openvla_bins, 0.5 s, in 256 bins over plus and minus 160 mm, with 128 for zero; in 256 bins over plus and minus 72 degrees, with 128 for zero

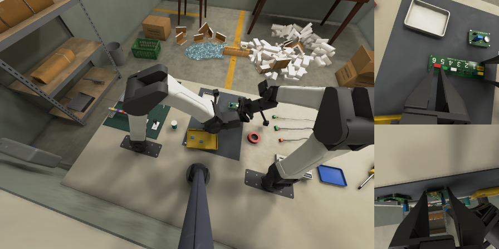R 265 -37 722, -69 22 69, -21 85 -48, 39. L 141 -65 693, 15 -14 98, 97 19 -12, 11. Camera 1448, 0 -49 -87

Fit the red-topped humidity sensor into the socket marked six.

128 128 128 128 128 128 98 128 129 130 128 128 128 3
